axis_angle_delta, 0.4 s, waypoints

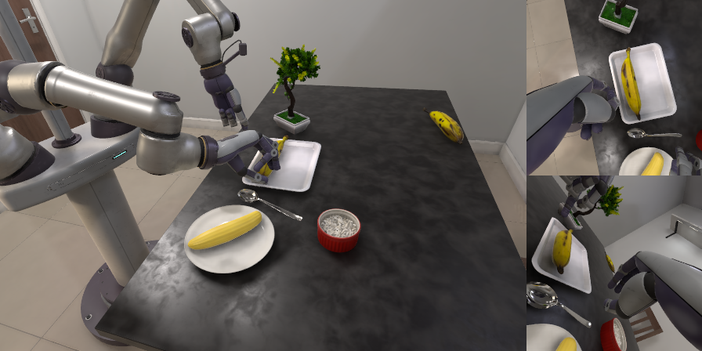R 696 153 119, 45 39 -81, 2 90 44, 22, tips 17 32 137, 24 71 138, 5 71 138, -11 31 88. L 543 232 144, 58 -41 -70, 40 -61 69, 0, tips 36 -86 104, 29 -124 133, 6 -27 83, -11 -25 77. Camera 1052 -283 523, -52 61 -59, 79 61 -6

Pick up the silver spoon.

right position: -0.7 2.0 -5.8; rotation: -0.46 -0.61 0.64 28.3; gripper: 2.2; thumb: 0.0 0.0 0.0; index: 0.0 0.0 0.0; middle: 0.0 0.0 0.0; ring: 0.0 0.0 0.0
left position: 0.0 0.0 0.0; thumb: 0.0 0.0 0.1; index: 0.0 0.0 0.0; middle: 0.0 0.0 0.0; ring: 0.0 0.0 0.0
